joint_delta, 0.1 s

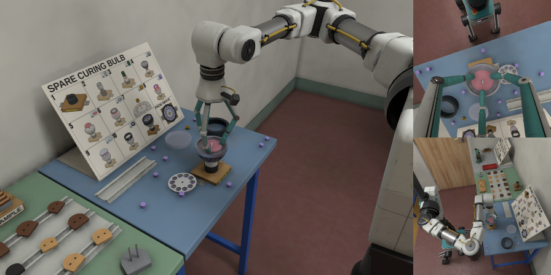R joints 101 42 -91 125 95 -91 40, 494 -99 110, 0 -1 -100, 73 69 -1, 42, tips 0 -26 199, 24 15 199, -24 14 199. Torso joints 284. Base. Camera 100 528 644, 45 -69 -57, -83 -55 0

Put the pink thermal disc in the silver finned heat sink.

R499499500500499501501509t500494501i504501501m496502501 B500500500
